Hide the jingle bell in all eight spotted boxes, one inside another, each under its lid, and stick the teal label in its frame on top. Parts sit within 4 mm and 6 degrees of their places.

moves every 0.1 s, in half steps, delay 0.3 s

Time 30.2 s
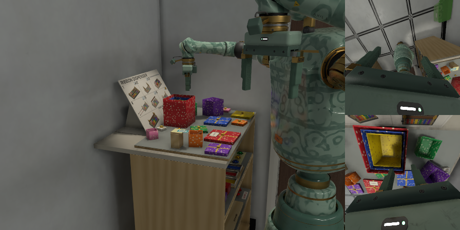C516 R519581640499600500512500599045e590533651 L552540412500600499439501579110e610514381

R560506543501462498500
R557514543500462500500
R557520543501462498500
R557522543501462498500
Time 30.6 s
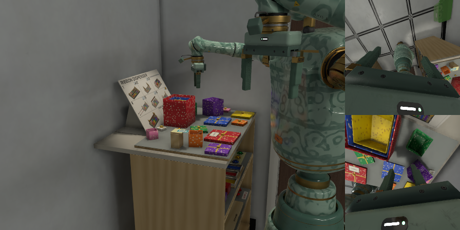C516 R532581649499600500484500599045e603536653 L552540412500600499439501579110e610514381

R557526543500462500500
R554528541500464500500e547528492
R548528536501468498500e540528491
R537532527501476498500e530528491
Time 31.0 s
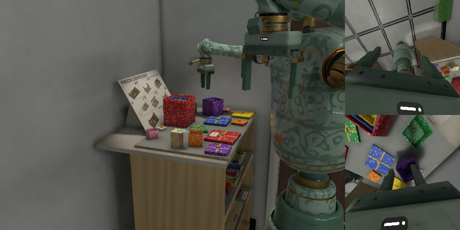C516 R544585659500600500457500590045e615540653 L552540412500600499439501579110e610514381

R525538517500484500500
R514540508500492500500
R505532504
R502520501
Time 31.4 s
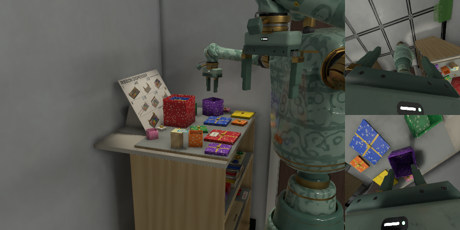C516 R553591666500600500439500579045e624546651 L552540412500600499439501579110e610514381

R500508500
hold
hold
R500508503500498500500
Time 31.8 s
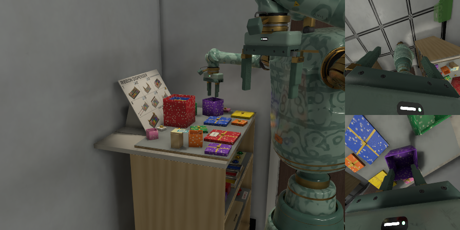C516 R554597667500600500437500578045e625549651 L552540412500600499439501579110e610514381

R500518503
R500530503
R500536503e504518495
R502532501
R500522500500500500520
